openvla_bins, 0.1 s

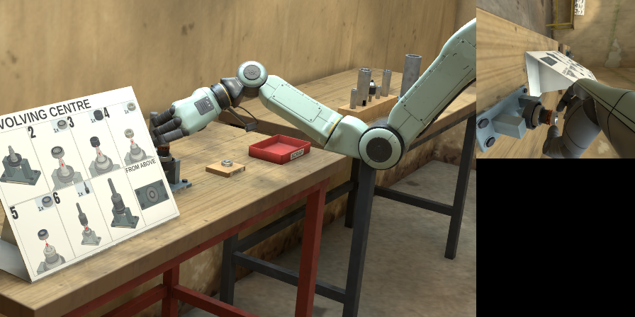R -184 -39 1843, -78 45 43, -37 22 -90, 20, tips 22 29 128, 23 84 130, 8 52 89, -13 48 79. Camera 1500, 7 -95 -32

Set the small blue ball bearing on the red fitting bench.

128 128 128 128 128 128 29 128 129 128 128 127 128 128 128 128 128 128 128
